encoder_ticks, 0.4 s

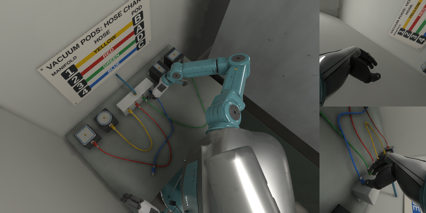R joints -55 57 34 111 86 -36 -79, 294 -497 98, 32 -32 -89, 57 82 -9, 25, tips 15 26 125, 24 67 125, 6 67 125. L joints -23 10 -27 133 -52 -5 35, 374 55 270, 89 -25 -39, -31 32 -89, 25, tips 15 -26 124, 24 -67 126, 6 -67 125. Torso joints 437. Base. Camera 251 -6 1181, 1 -35 -94, -100 -4 1
1423,2700,2440,3305,3028,1639,1152,25,15,26,125,24,67,125,6,67,125,1790,2161,1739,3565,1459,1990,2444,25,15,-26,124,24,-67,126,6,-67,125,437,0,0,2048

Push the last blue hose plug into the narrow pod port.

1439,2616,2453,3361,2920,1637,1155,26,15,27,125,24,67,125,6,67,125,1789,2161,1739,3566,1459,1990,2444,25,15,-27,124,24,-67,126,6,-68,126,437,0,0,2048
